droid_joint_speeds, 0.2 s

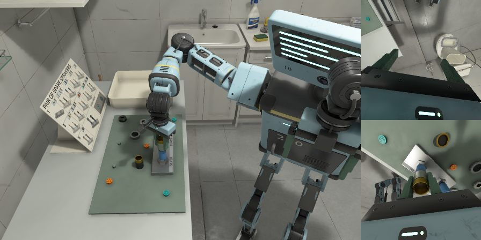R joints 68 111 -49 127 98 -75 -155, 307 -492 134, 0 0 -100, -7 -100 0, 34. L joints 150 10 -76 76 119 -115 76, 431 23 450, 0 0 -100, 0 100 0, 110. Torso joints 398. Base. Camera 931 -20 912, -65 -40 -64, -52 85 0

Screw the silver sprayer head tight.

[-0.12, 0.01, 0.09, -0.01, 0.03, 0.01, 1.93, 0.73, 0.00, 0.01, 0.00, 0.00, 0.00, 0.00, 0.00, 0.00, 0.000, 0.000, 0.000, 0.00]
